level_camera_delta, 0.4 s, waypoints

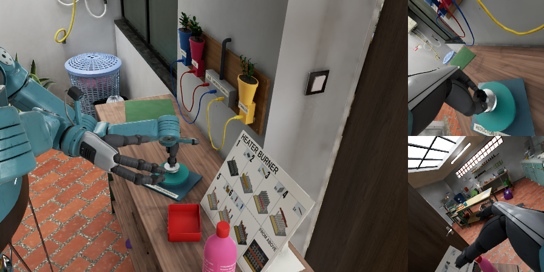R -85 428 586, 90 25 36, 36 3 -93, 96, tips 15 -12 123, 21 106 124, 4 106 125. L -77 775 1039, 0 100 0, 13 0 -99, 18, tips 16 -23 124, 15 -67 126, 6 -45 63. Base. Camera 877, 3 54 84, 100 -5 0

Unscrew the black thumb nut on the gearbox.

R499499500500500500500 L501500501500583500512t500508500i501489500m500500505 B500501500
